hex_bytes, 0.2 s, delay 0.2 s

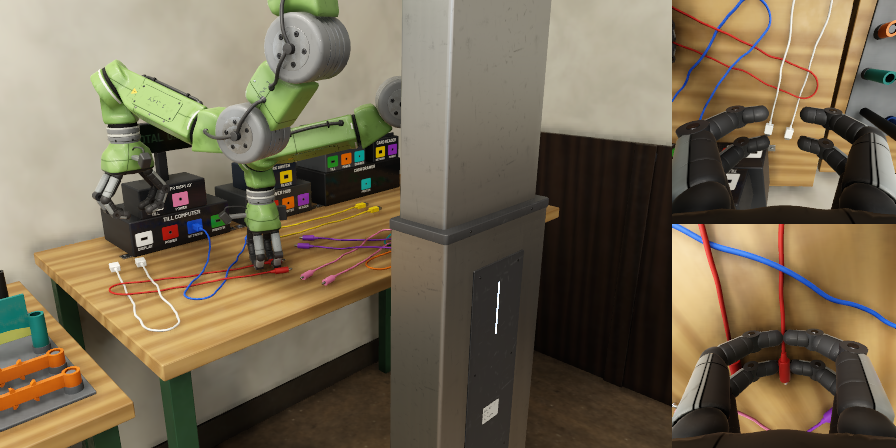R -167 479 1185, -1 100 0, -34 0 94, 0, tips 18 -8 131, 18 7 131, -18 14 131, -18 -14 131. L -407 331 1104, 0 100 0, -75 0 -66, 30, tips 18 23 131, 18 -23 131, -18 -23 130, -18 23 131. Base. Camera 477, -1 31 95, 100 2 0

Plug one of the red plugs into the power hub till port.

800800800800800800FFF8008C87308007046A98006EF6CD8009076C9800800800800800800C2B800800800800800800800800800800800800800800800
